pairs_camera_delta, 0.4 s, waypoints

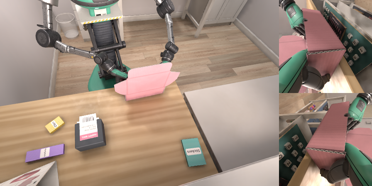R -89 -13 807, 8 97 22, 98 -11 13, 6, tips 13 34 124, 20 53 124, 4 56 124, -13 56 122, -28 56 110. L 128 -55 842, 21 95 23, 94 -26 22, 5, tips 14 -39 122, 21 -58 124, 4 -59 124, -13 -60 121, -29 -60 110. Base. Camera 1447, 5 -53 -84

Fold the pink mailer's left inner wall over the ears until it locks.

R: position x=-2 y=+6 z=+10 rotation rx=+0.0 ry=-0.2 rz=+0.3 grip=-6 thumb thumb_x=+3 thumb_y=+12 thumb_z=-4 index index_x=+1 index_y=-4 index_z=-2 middle middle_x=+0 middle_y=-1 middle_z=-1 ring ring_x=+0 ring_y=-2 ring_z=+0 little little_x=+0 little_y=-1 little_z=-1 | L: position x=-1 y=+9 z=+13 rotation rx=-1.3 ry=+0.4 rz=-0.2 grip=-4 thumb thumb_x=+3 thumb_y=-11 thumb_z=-4 index index_x=-1 index_y=+4 index_z=-1 middle middle_x=+0 middle_y=+1 middle_z=+0 ring ring_x=+0 ring_y=+2 ring_z=-1 little little_x=+0 little_y=+1 little_z=+0 | base forward=+0 left=+0 turn_left=+0.0
